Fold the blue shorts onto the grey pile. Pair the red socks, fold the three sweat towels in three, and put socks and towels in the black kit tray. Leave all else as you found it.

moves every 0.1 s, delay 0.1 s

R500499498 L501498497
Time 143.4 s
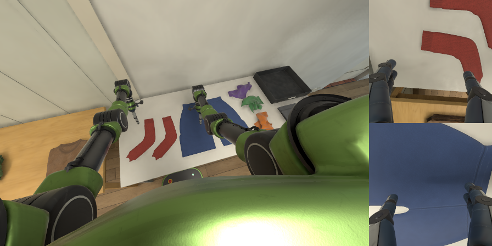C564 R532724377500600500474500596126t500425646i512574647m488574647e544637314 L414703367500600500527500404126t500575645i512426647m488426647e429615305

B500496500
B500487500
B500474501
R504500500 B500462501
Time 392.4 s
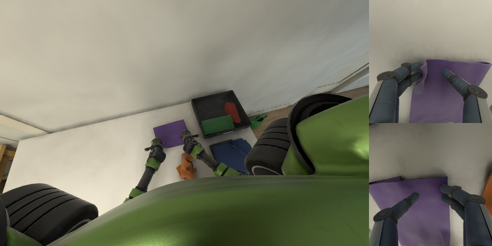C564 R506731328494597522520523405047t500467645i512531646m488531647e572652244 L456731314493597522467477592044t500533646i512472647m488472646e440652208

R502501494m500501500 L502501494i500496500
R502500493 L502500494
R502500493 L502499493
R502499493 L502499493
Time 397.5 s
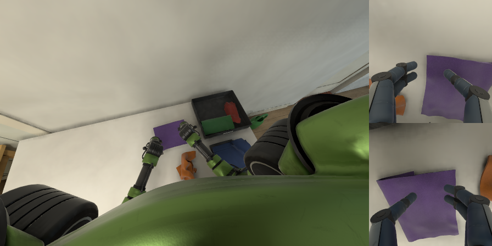C564 R503722336498600506521506402053t500464645i512534646m488534646e564654250 L458722309500600501467499594052t500535645i512466646m488466646e442652208

R495502515499498500500 L492501541502501501500
R495504514 L493505537502501501500
R496505513 L494507533502501501500
R497504510500499500500 L495507525502501500500
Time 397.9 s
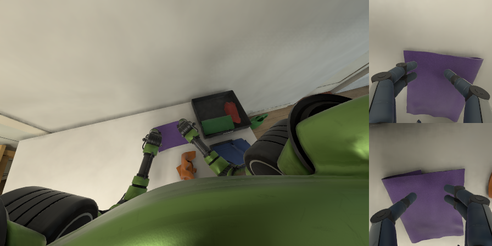C564 R501723341498600504523505403053t500464645i512534646m488534646e559655254 L455723323499600502468497595052t500535645i512466646m488466646e446655219

R498503507 L497505518502501500500
L498503509
hold
hold
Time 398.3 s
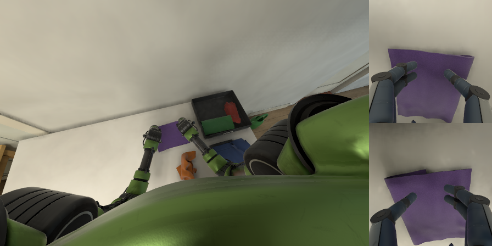C564 R501724343499600504524504403053t500464645i512534646m488534646e557655256 L454724329499600504469496595052t500535645i512466646m488466646e447655225

hold
R500503500 L501503499
R500506500 L501506499
R500510500 L501510498
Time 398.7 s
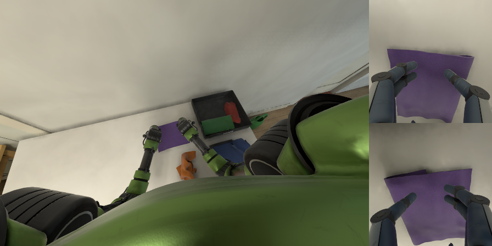C564 R501725344498600504524505403053t500464645i512534646m488534646e557655256 L454725329499600504469496595052t500535645i512466646m488466646e447655226

R500513499 L501513498
R499514499 L501514498
R499514499 L501514498
R500511500 L500511498
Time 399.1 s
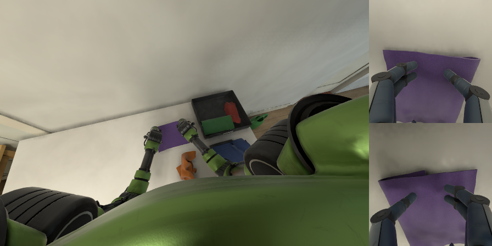C564 R500730344499600504524504403053t500464645i512534646m488534646e557655257 L454730329499600504469496595052t500535645i512466646m488466646e447655226

R500508500 L500508499
hold
R500502499500500499500
L501500499
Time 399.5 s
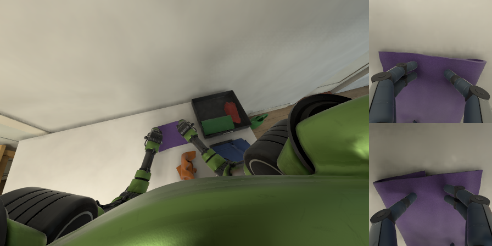C564 R500732344499600504524505403053t500464645i512534646m488534646e556655258 L454732329499600504469496595052t500535645i512466646m488466646e447655227

hold
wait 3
L500500499
R501501499 L500501499
R500502499 L500502500
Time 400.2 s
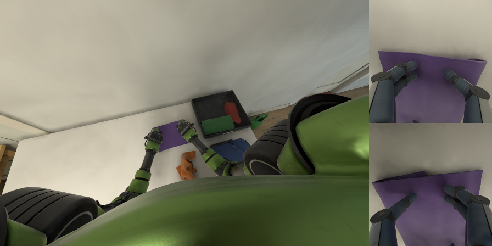C564 R500733344499600504524504403053t500464645i512534646m488534646e556655258 L454733329499600504469496595052t500535645i512466646m488466646e447655227

R500503499 L500503500
R500503500 L500503500
R500503500 L500503499
R500504499
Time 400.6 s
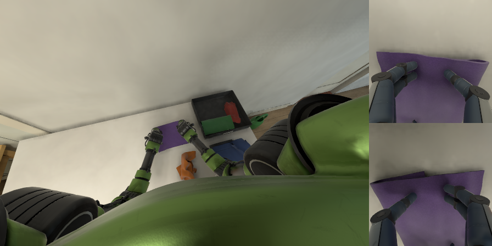C564 R500734344499600504524504403053t500464645i512534646m488534646e556655259 L454734329499600504469496595052t500535645i512466646m488466646e447655227

R500504499 L500501499
hold
hold
hold
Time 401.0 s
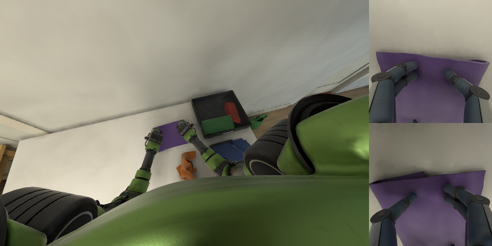C564 R500735344499600504524504403052t500465645i512534646m488534646e555655259 L454734329499600504469495595052t500535645i512466646m488466646e447655228

Rt500501501 L500501499t500501500
L500502499
hold
Rm500500501 Lm500499501
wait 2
Ri500500501
Li500499501
hold
Rm500499500 Lt500500501
Rt500500499
hold
Rt500505500i500495500m500495500 Lt500495500i500505500m500505500
Lt500494500
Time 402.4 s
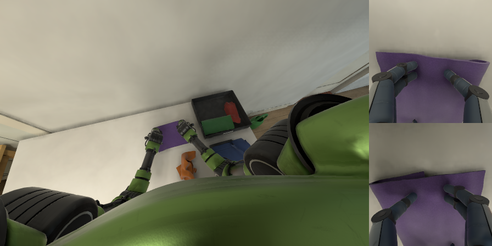C564 R500734344499600504524504403052t500465645i512534647m488534647e555656259 L454734329499600504469496595052t500535646i512466647m488466647e447655228

Ri500495500m500495500 Li500505500m500505500
Rt500505500i500495500m500495500 Lt500494500i500505500m500506500
R501502499t500505500i500495500m500495500 Lt500494500i500506500m500506500
Rt500505500i500495500m500495500 Lt500494500m500506500
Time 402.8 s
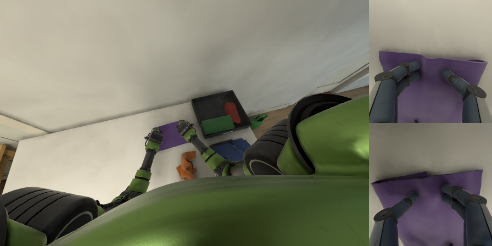C564 R500734345499600504524504403043t500469646i512530647m488530647e555656259 L454734329499600505469495595042t500530646i512471647m488471647e447655228

Rt500505500i500495500m500495500 Lt500494500i500505500m500506500
Rt500505500i500495500m500495500 Lt500493500i500505500m500506500
Rt500505500i500495500m500495500 Lt500493500i500505500m500506500
R501503499t500506500i500495500m500495500 Lt500493500i500505500m500506500
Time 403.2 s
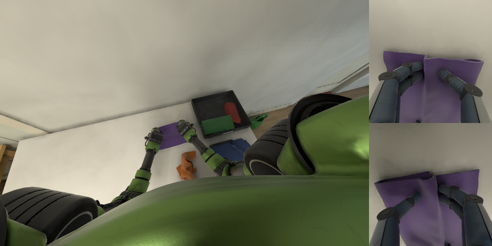C564 R500734344499600504524504403032t500475646i512524647m488524647e555656259 L454734329499600505469495595029t500523646i512477647m488478647e447655228

Rt500506500i500495500m500495500 Lt500493499i500505500m500506500
R501503499500500500500t500506500i500495500m500495500 Lt500493499i500505500m500506500
R501502498t500506500i500495500m500495500 Lt500493499i500505500m500506499
Rt500506500i500495500m500495500 Lt500494500i500505500m500507500
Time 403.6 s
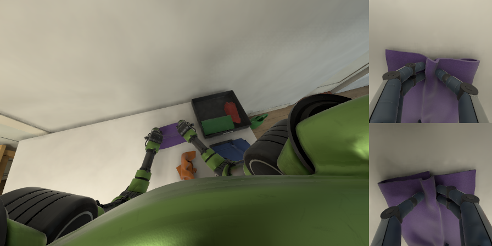C564 R500734345499600505524505403022t500480646i512519647m488519647e555656259 L454734329499600505469495595017t500517646i512482647m488484647e447655228

R501503498t500501500i500495500m500495500 L500502499t500499500i500506500
Rt500500499i500494500m500494500 Li500506499m500507499
Ri500494499m500494499 Li500507499m500508499
Ri500493499m500494499 Li500507499m500508498
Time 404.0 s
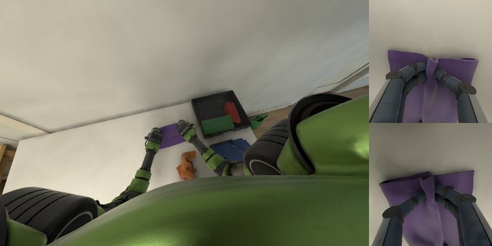C564 R500734345499600505524505403017t500481646i512515647m488515647e555656259 L454734329499600505469495595012t500516646i512485648m488487648e447655228

Rm500494500 Li500507499m500508498
Rt500501500i500494500m500495500 Li500507499m500504498
Ri500495500m500494500 Lt500493497i500506497m500507497
Ri500495500m500493499 L500502499t500484493i500512494m500513494
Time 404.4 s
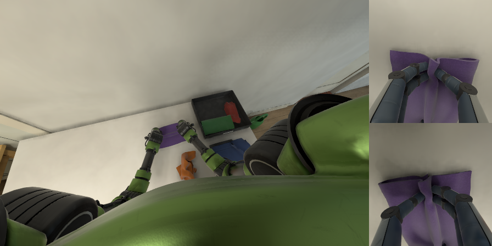C564 R500734345499600505524505403012t500480645i512510647m488510647e555656259 L454734329499600505469495595010t500517646i512488648m488491648e447655228

Ri500494499m500493499 Lt500476489i500518491m500519491
Ri500494499m500493499 Lt500476488i500519491m500520490
Rt500501500i500493499m500498499
Rt500505498i500496498m500495497 Lt500481490
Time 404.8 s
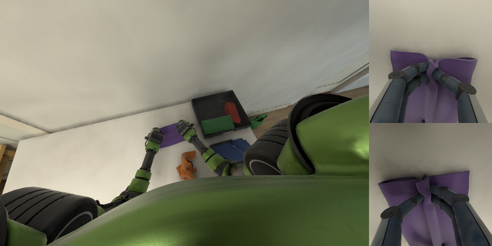C564 R500734345499600505524505403010t500479646i512506647m488507648e555656259 L454734329499600505469495595003t500511643i512489647m488493647e447655228

Rt500514495i500490495m500488495 Lt500481491
Rt500522490i500484491m500482491 L499503499
Rt500524489i500482490m500480490
L500502499
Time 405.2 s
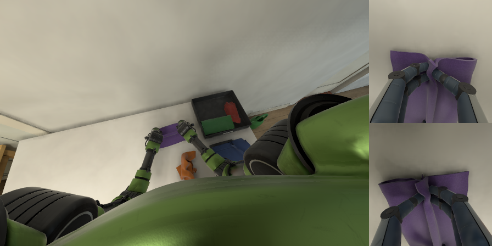C564 R500735345499600505524505403006t500482644i512505647m488505647e555656259 L454734329499600505469495595003t500511643i512489647m488493646e447655228

hold
R501503499t500520492
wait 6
R502493498 L500493499
R502482498499500499500 L499483499499500500500
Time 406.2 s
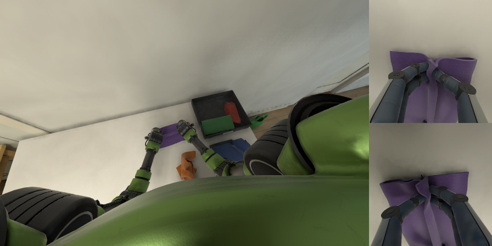C564 R500735345499600505524505403003t500484643i512505646m488504647e555656259 L454734329499600504469495595003t500511643i512489647m488493646e447655228

R502470498498500499500 L499472499498500500500
R501462498 L500464500
R502458498498500500500 L500459500498500500500
R502457499498500500500 L500458501
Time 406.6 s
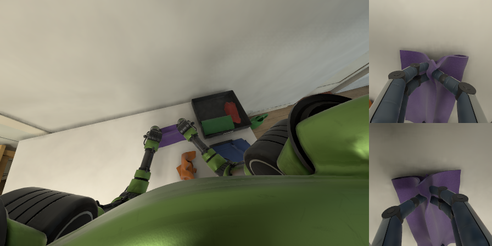C564 R501726344499600503524503403002t500485643i512505647m488504647e557655257 L454726329499600503469497595002t500510643i512489647m488493646e447655226

R503458502498501499500 L502458503498501500500
R506459504 L504459506
R509460507499502499500 L508459508
R512460509499503500500 L511460510499501500500
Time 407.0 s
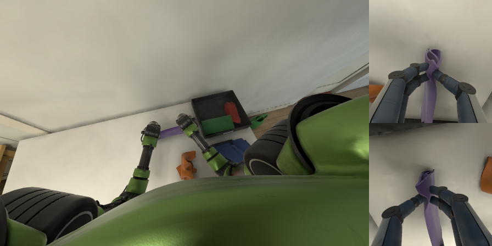C564 R502711344500600501523501403002t500485643i512505647m488504647e557655257 L455712330499600501470499595002t500510643i512489647m488493646e447655227

R516462511499504500500 L515462513
R519465513499505500500 L517466515499501500500
R523471517499506499500 L521470520
R526476521500506499500 L524476522499501500500
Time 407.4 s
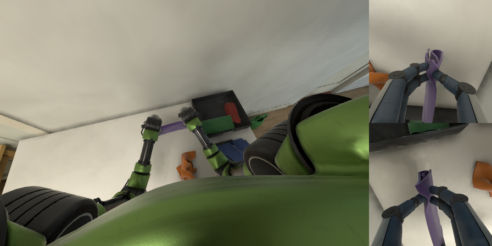C564 R506698348500600500519500402002t500485643i512505647m488504647e556655259 L459698335499600500471499596002t500510643i512489647m488493647e449655234

R528481525500506499500 L527481525
R529485526500506500500 L528485526500501500500
R527489525500505500500 L526490524
R525492522500504500500 L524493521
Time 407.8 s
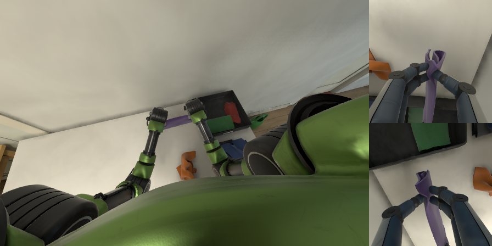C564 R516691356500600499512499401002t500485643i512505647m488504647e553655263 L468691343499600500472500596002t500510643i512489647m488493647e452654245

R520495517501504499500 L519496517500501500500
R515497512 L514498512
R508499507 L507500506
L502500502
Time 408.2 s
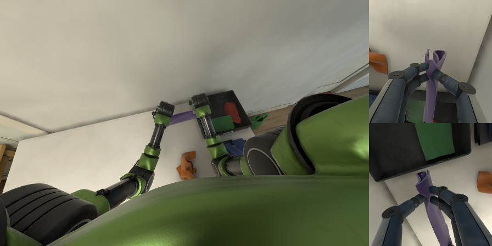C564 R523689363500600500507500400002t500485643i512505647m488504647e552655267 L476689350499600499473500596002t500510643i512489647m488493646e455653253

hold
hold
hold
hold
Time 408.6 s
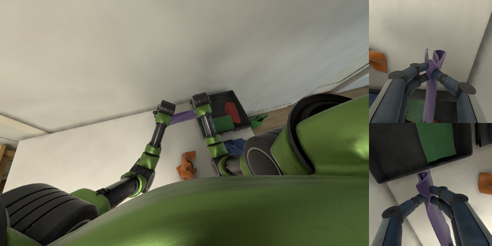C564 R524689364500600500507500400002t500485643i512505647m488504647e552655268 L477689351499600500473500596002t500510643i512489647m488493646e456652254

hold
hold
hold
hold
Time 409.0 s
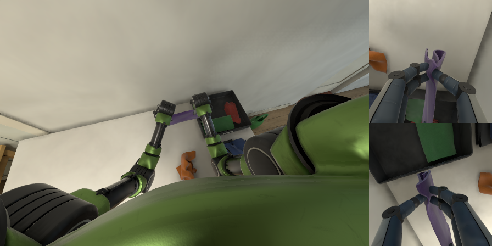C564 R524689364500600500507500400002t500485643i512505647m488504647e552655267 L477689351499600500473500596002t500510643i512489647m488493646e455652254

hold
hold
hold
hold
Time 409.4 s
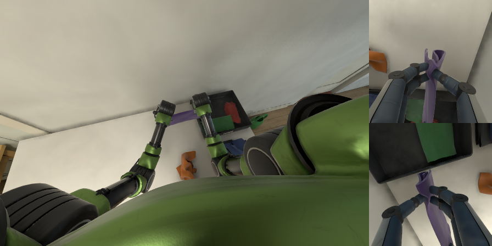C564 R524689364501600500507500400002t500485643i512505647m488504647e552655268 L477689351499600500473500596002t500510643i512489647m488493646e456652254

hold
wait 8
B500498500
B501491499
B502480497
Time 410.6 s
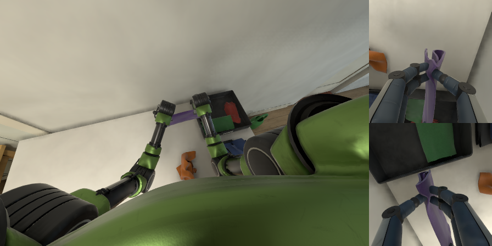C564 R524689364501600500507500400002t500485643i512505647m488504647e552655268 L477689351500600500473500596002t500510643i512489647m488493646e456652254

R503500500 B503469495
B504459494
B505450492
B506444491
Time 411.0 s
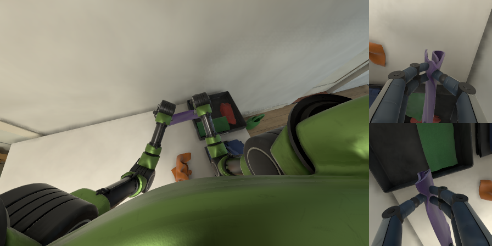C564 R525689365501600500507500400002t500485643i512505647m488504647e554655268 L478689351500600500473500596002t500510643i512489647m488493646e458652255

B506441491
B506441491
B505443491
B505448492
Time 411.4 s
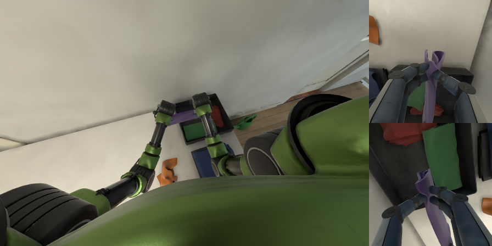C564 R524689364500600500507500400002t500485643i512505647m488504647e551655267 L476689351499600500473500596002t500510643i512489647m488493646e455652253

B505454493
B504462494
B503472496
B502484498
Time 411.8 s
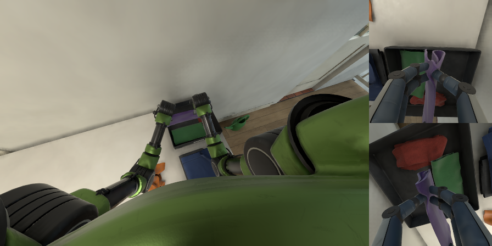C564 R523689364500600500507500400002t500485643i512505647m488504647e550655267 L476689351499600500473500596002t500510643i512489647m488493646e454652253

hold
hold
hold
hold
